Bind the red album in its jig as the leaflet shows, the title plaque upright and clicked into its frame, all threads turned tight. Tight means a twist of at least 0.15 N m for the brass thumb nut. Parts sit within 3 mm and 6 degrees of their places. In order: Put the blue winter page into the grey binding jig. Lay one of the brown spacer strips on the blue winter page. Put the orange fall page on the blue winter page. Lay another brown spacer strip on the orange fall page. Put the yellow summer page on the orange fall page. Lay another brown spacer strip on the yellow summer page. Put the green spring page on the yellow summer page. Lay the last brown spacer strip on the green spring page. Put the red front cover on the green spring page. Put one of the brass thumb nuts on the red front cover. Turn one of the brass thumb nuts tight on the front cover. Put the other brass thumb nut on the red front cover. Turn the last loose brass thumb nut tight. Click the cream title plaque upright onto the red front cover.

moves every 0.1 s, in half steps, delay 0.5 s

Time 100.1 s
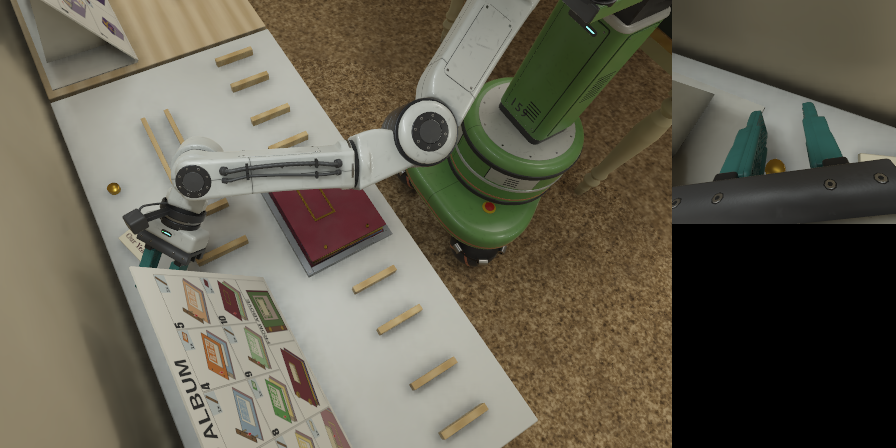C565 R433682300463563432412500548037e538634349

R505500503
R499500502500502500500
hold
R500498500
R505498503
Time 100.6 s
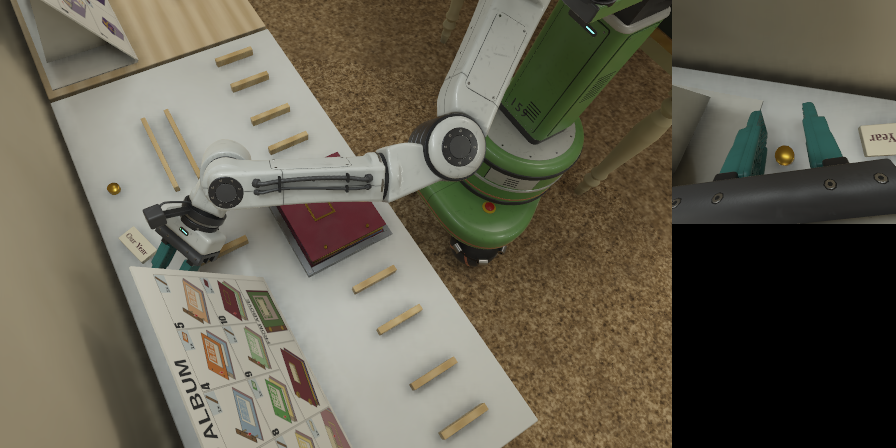C565 R437681303449563441424500565037e550637344

R523498516
R538500527502500499500
R531502521
hold
R501500502
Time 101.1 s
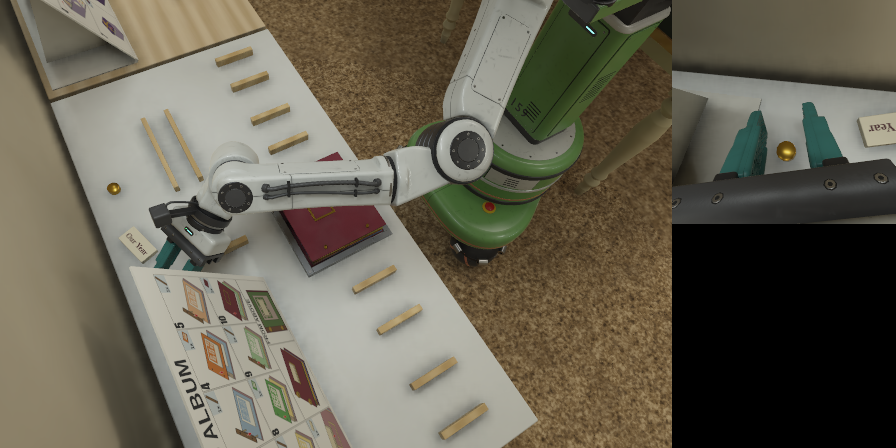C565 R438682303448563442426500567037e552638344

hold
R499502498
R492524492
R486546485
R489542491
